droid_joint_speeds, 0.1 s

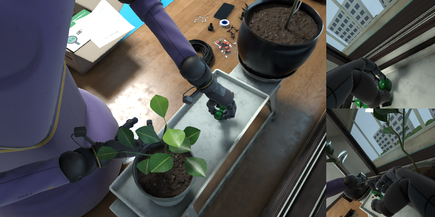R joints -14 22 -20 110 13 17 72, 409 -135 452, 45 87 -21, 89 -46 1, 26, tips 17 20 105, 26 61 106, 7 61 106. L joints 70 -3 -83 47 11 -38 56, 654 -46 322, 4 1 -100, -92 40 -3, 23, tips 18 -19 106, 26 -57 106, 7 -57 106. Torso joints 18. Camera 469 -494 1056, 0 55 -83, 100 -8 -5

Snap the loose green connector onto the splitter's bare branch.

[0.00, 0.00, 0.00, 0.00, 0.00, 0.00, 0.00, 0.68, 0.000, 0.000, 0.000, 0.000, 0.000, 0.000, 0.000, 0.000, 0.000, -0.01, -0.01, 0.03, -0.08, 0.04, 0.11, 0.00, 0.91, 0.000, 0.000, 0.000, 0.000, 0.000, 0.000, 0.000, 0.000, 0.000, 0.000]
